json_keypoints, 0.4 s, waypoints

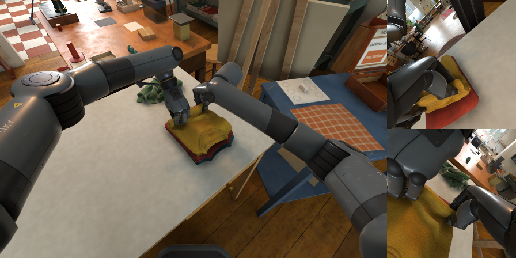R 661 -34 821, -2 -1 -100, 80 60 -2, 6, tips 16 32 124, 24 53 126, 6 56 125, -13 47 121. L 581 64 822, 0 1 -100, 79 61 1, 4, tips 16 -31 125, 24 -50 125, 6 -53 125, -13 -49 122. Base. Head 0 52. Camera 125 0 1354, 62 0 -79, 0 -100 0
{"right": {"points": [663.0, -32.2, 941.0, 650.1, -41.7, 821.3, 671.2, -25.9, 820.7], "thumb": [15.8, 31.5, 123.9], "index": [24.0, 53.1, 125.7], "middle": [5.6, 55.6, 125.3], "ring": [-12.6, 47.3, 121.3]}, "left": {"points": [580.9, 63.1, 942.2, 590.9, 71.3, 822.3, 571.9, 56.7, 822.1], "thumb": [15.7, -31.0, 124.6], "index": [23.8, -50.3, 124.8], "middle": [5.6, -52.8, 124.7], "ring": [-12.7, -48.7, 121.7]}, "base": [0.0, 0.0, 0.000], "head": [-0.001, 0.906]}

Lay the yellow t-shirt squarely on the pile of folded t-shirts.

{"right": {"points": [671.0, -26.5, 942.1, 660.8, -34.1, 822.4, 676.7, -22.0, 821.9], "thumb": [18.3, 50.2, 118.2], "index": [23.0, 40.2, 120.8], "middle": [5.6, 49.2, 122.8], "ring": [-12.2, 47.8, 121.3]}, "left": {"points": [583.8, 64.7, 943.0, 592.1, 71.7, 823.1, 576.2, 59.5, 822.9], "thumb": [18.9, -53.5, 117.6], "index": [22.8, -40.9, 121.0], "middle": [5.6, -47.1, 121.8], "ring": [-12.1, -47.5, 121.2]}, "head": [0.001, 0.906]}
